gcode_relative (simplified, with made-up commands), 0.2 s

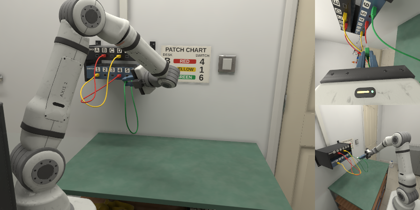R 542 -95 1195, 48 86 -20, 24 -34 -91, 12. Base. Camera -507 -427 1380, 95 18 -25, 19 -98 1

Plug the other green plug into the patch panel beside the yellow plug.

G91 G1 X16.8 Y6.7 Z29.4 A6.5 B3.7 C-2.4 S0.0
